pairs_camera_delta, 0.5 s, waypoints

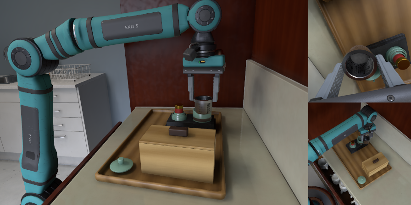R 148 -18 620, 6 95 29, -91 -7 41, 59. Camera 311, -6 -95 -30

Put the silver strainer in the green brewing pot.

position x=+8 y=-17 z=+50 rotation rx=+0.4 ry=-0.4 rz=+0.1 grip=-5
